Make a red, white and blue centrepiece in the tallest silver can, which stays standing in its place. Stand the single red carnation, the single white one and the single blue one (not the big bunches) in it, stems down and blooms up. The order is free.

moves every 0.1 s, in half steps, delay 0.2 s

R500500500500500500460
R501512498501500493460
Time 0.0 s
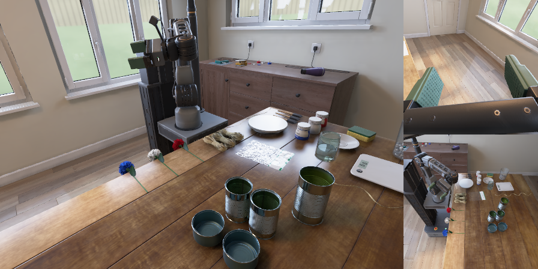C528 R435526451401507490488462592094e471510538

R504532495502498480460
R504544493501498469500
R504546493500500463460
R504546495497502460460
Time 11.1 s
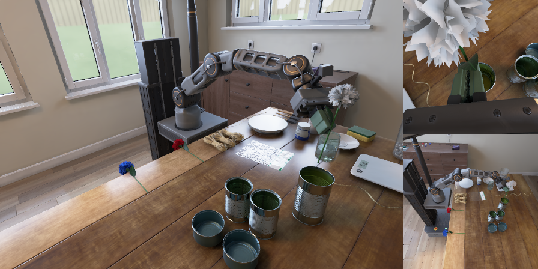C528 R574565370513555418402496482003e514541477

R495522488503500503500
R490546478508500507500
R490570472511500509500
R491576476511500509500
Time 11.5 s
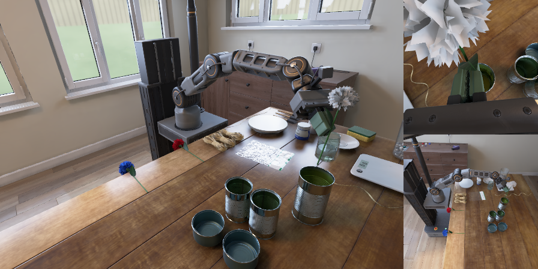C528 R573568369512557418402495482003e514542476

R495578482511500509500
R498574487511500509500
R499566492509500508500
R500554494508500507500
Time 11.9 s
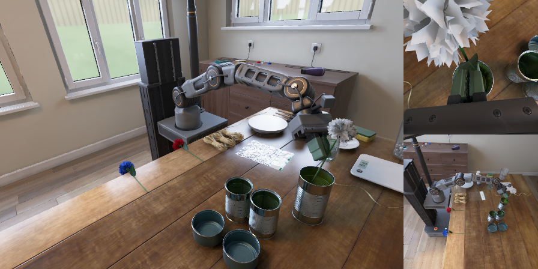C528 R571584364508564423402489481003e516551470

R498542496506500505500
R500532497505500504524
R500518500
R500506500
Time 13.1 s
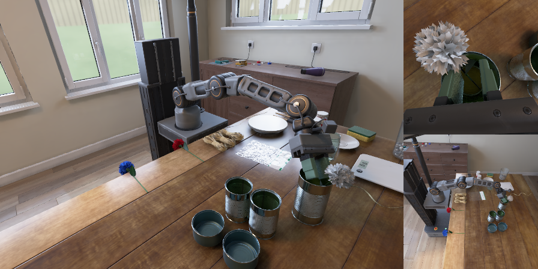C528 R571596363505568427403486480027e518560467

R499484513
R498466527
R489448543503500500500
R476444551508504497503
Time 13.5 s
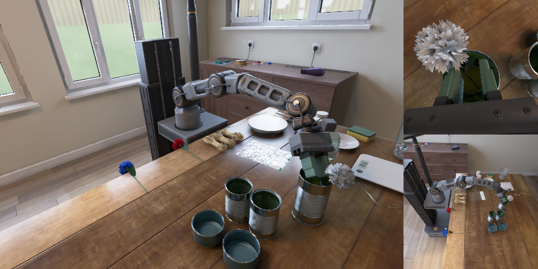C528 R571594364504568427403486481027e518559467

R450452557515510492500
R429468557522516487500
R415482551524522484500
R414492544523526483500
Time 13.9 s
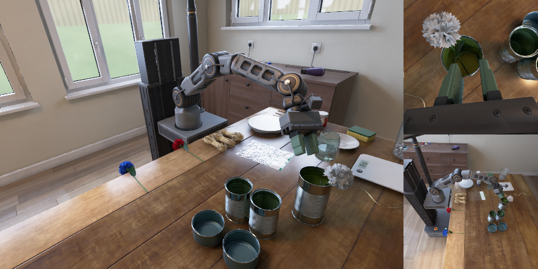C528 R564584376504573432402491484027e512541475

R413500538521526482500
R414502534520528480500
R417504531519530482500
R420506531519530482500
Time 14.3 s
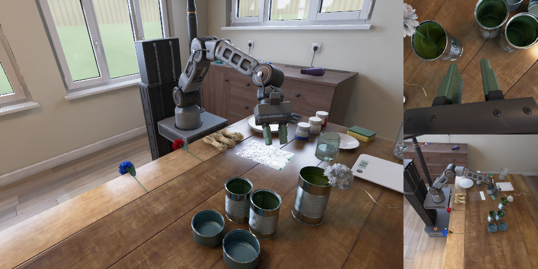C528 R546582385503582443400505502030e501527483

R421508529519530482500
R422508528517530483500
R424508526516530482500
R425510525515532483500
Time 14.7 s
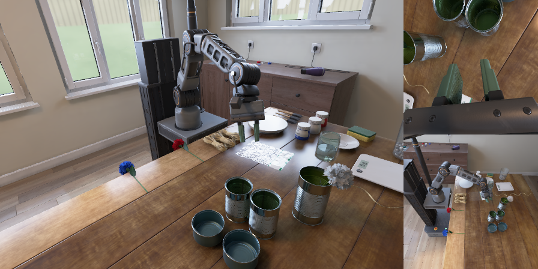C528 R529583392504589454405517525030e492521489

R426510523513532482500
R429512523513532482500
R429510523512532484500
R431510522512532484500
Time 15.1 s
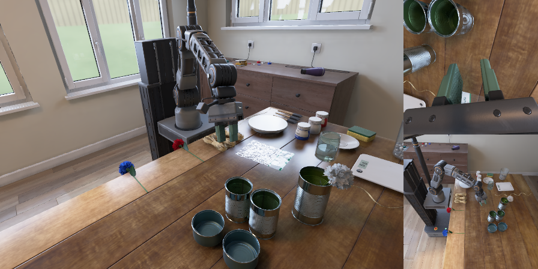C528 R514585397506592461416526548030e485517493

R432512520512532484500
R432512520512532484500
R435512520510534485500
R436512518509534484500
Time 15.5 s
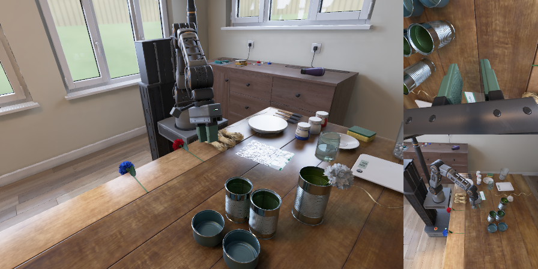C528 R499588402510594467434530568030e479515497

R436514518509534484500
R436514518509534484500
R437512517509534484500
R439512515508534485500
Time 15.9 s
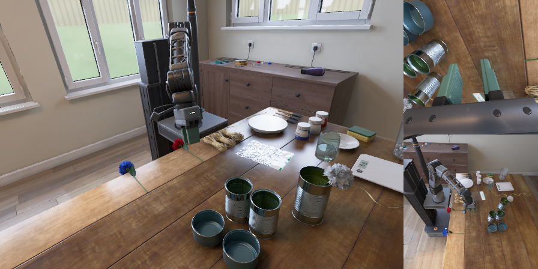C528 R485590406513595471457532584030e475513500

R440516517508532485500
R441516515506532484500
R441516515506534484500
R440514514506534484500
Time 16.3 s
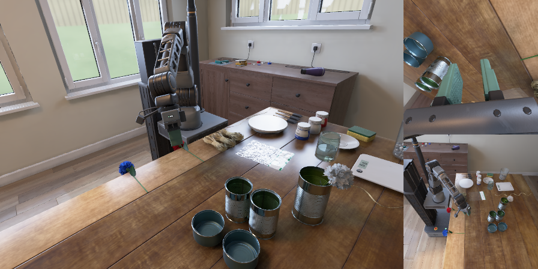C528 R473593410518594472483531594030e472513501

R441516515506534484500
R443516514506534484500
R443518514506534484500
R443518514506534484500
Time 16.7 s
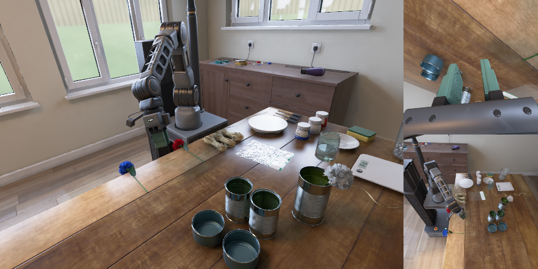C528 R460596413522593471511527596030e468513501

R441518512503534484500
R441520512503534484500
R443522514505534483500
R444522512505534483500
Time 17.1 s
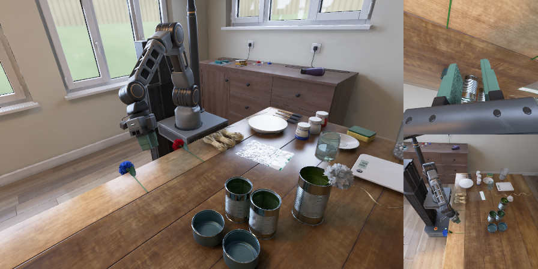C528 R448600416526591468537521590030e464514501

R444524512503534484500
R445526511503534484500
R450528509505532483500
R454530507505528486500
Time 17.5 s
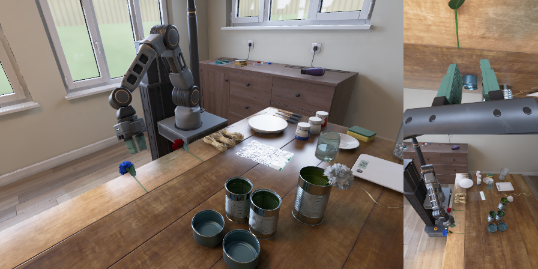C528 R436605418528589464561513578030e459515499

R463536505506522487500
R472538505505518488500
R485526502504510493500
hold
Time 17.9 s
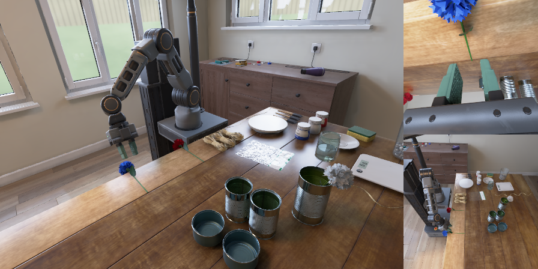C528 R427612420531587461575502566030e452518495

hold
R500500500
hold
R506510490500500500490
R518528476
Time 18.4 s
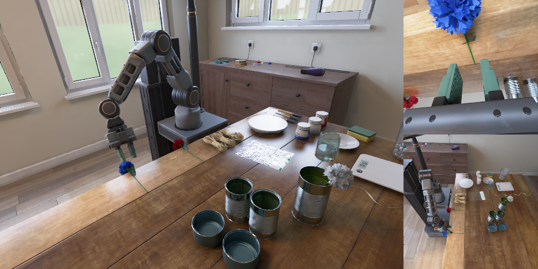C528 R426614420532587461577500563030e450520494

R525544466
R522548469
R517544478500498500500
R513538485
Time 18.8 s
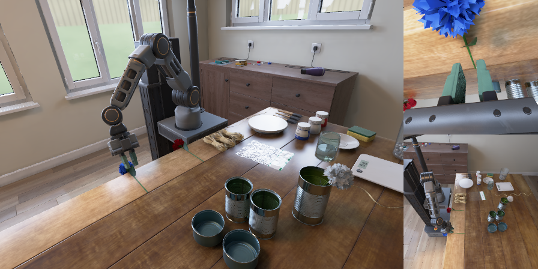C528 R430621415532587461577500563020e449522489

R509530489
R505520494
R500510497
R498504499
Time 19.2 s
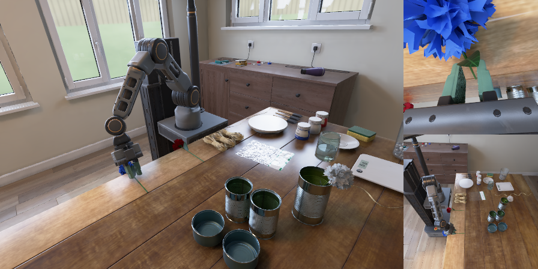C528 R432628412532587462577500564020e448526484

hold
hold
R500502500500500500486
hold
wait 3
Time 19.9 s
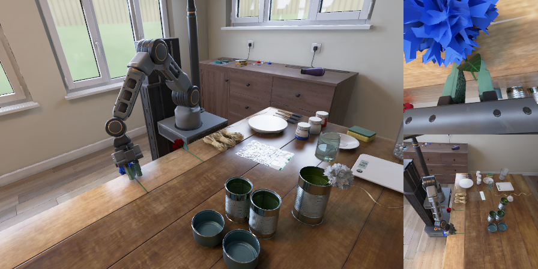C528 R432629412533587462577499564017e448527483

hold
R497496500
R495484503
R493464508497500503500
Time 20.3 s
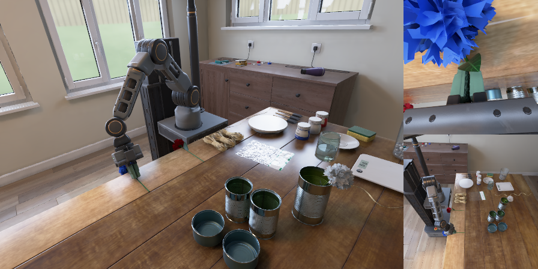C528 R432629412532587462577499564004e448527483

R492444509495496506497
R500432506494490510500
R511426502490484518500
R523426499489478522509
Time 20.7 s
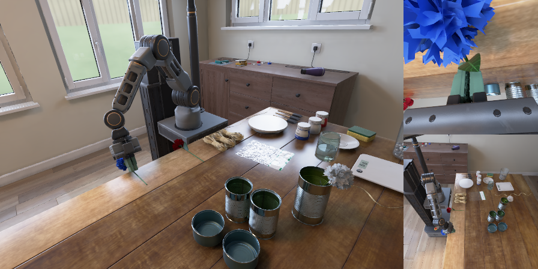C528 R431620413530587460575503566004e449523487

R531430495489474525500
R539438492490472523500
R545444491490472523500
R548448491492472522500
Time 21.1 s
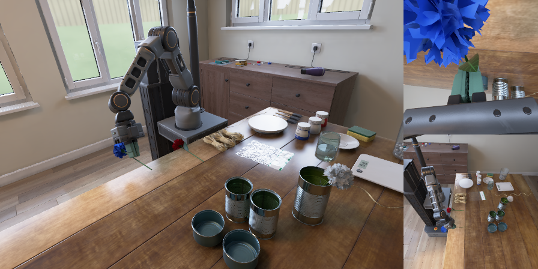C528 R436605412523588458562521576002e457517496

R550450488492470522500
R553454488490470520500
R554458487490470520500
R557460486490468520500
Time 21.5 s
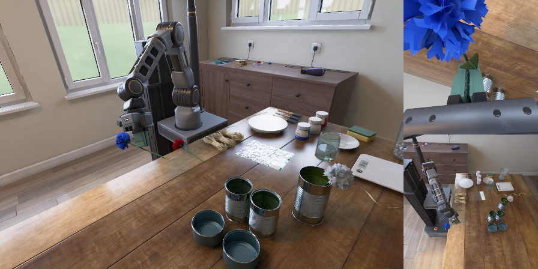C528 R446594410517588456540534585003e464513502

R559462485491468519500
R560462486491470519500
R563466486491470519500
R563466486489470519500
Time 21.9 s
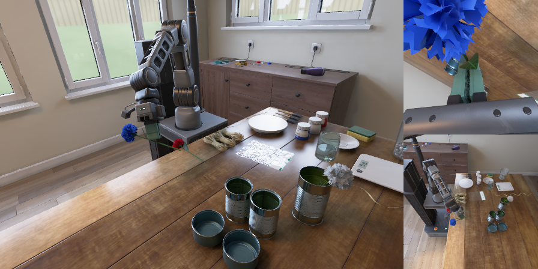C528 R458586407515588454514544589003e469511507

R563468483489470519500
R565468483489468519500
R568472483491468519500
R568472483490470518500
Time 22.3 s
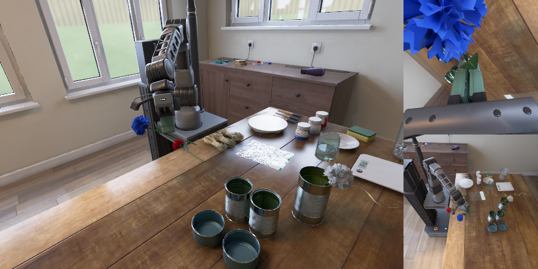C528 R472579404512586450487551585003e472511509

R568474483489470519500
R570474481489470519500
R572474481489470519500
R574476480487470518500
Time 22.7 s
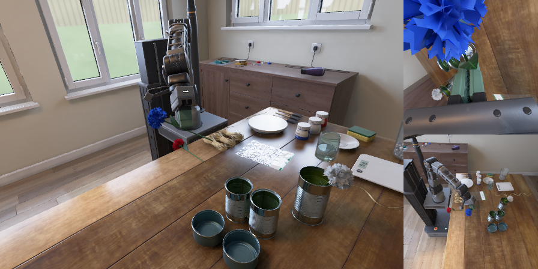C528 R486573400512584447461553575003e474511509

R575476481487468518500
R577478479486470519500
R578478478486470519500
R581480478486470519500
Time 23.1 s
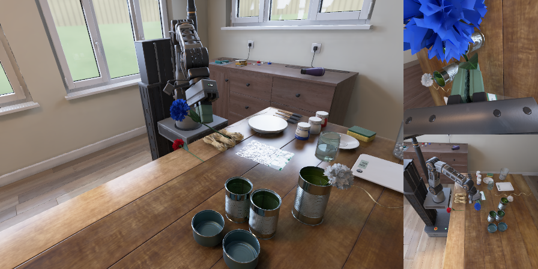C528 R502568396513581442438552559003e477511506

R582480476484472518500
R585482476484472518500
R585484476483472520500
R585484473481472518500
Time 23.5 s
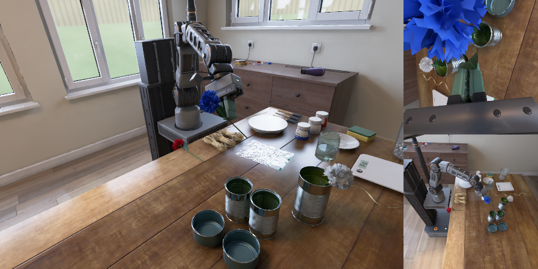C528 R519564391514576437420547538003e482513502

R588486473481472518500
R592490471481474518500
R593492470480474520500
R594496468479476518500
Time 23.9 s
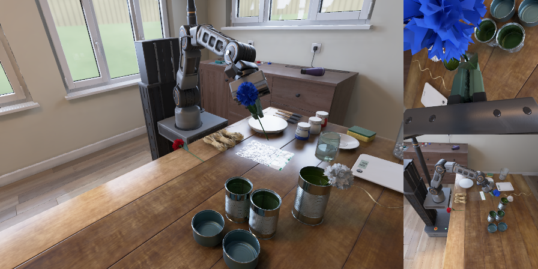C528 R537561385517570431409538515003e488517495

R593500467479476518500
R588508466479478518500
R578516465481482515500
R563526468484486512500
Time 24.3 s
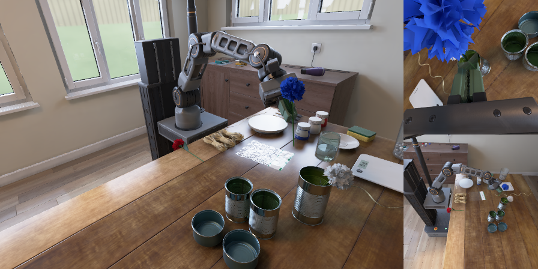C528 R557560378521562424403525494003e498524487

R545534470488490511500
R524530479493494508500
R509516489
hold
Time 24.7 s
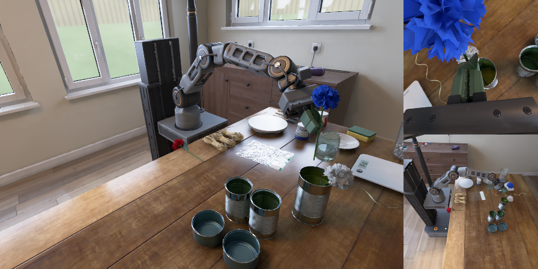C528 R569566371522556420403514483003e507533480

hold
hold
R501524498501500498500
R501548498503500497500
R503566500503500497500
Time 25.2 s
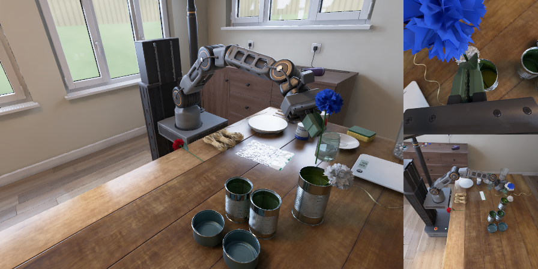C528 R569567371523556420403513482003e508535479

R503566503503500497500
R503562503504500498500
R503554503503500497500
R502540501503500497500
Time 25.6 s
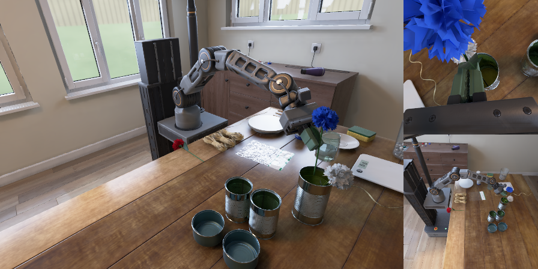C528 R570579371524557421403516482003e509536477

R503530503501500498524
R502518501501500498500
hold
hold
